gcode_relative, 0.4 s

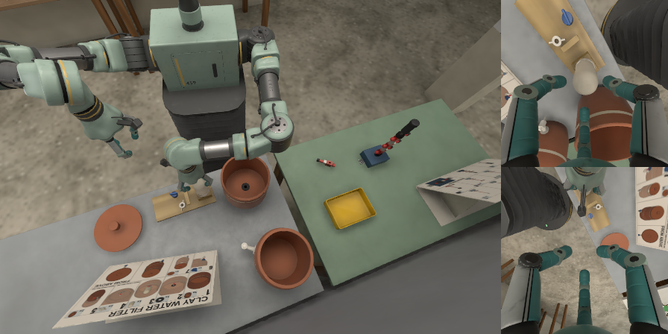R 391 -217 420, 0 4 -100, 70 -71 -3, 44, tips 0 -30 147, 26 15 147, -26 15 147. L 435 -67 176, 0 0 -100, -99 -14 0, 63, tips 0 40 147, 34 -20 147, -34 -20 146. Base. Camera 746 76 1008, -38 7 -92, 13 99 3

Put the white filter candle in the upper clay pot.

T1 G91 G1 X0.0 Y0.0 Z0.0 A0.0 B0.0 C0.0 S44.1
T2 G91 G1 X-0.5 Y2.3 Z-35.7 A0.0 B0.0 C0.0 S63.6
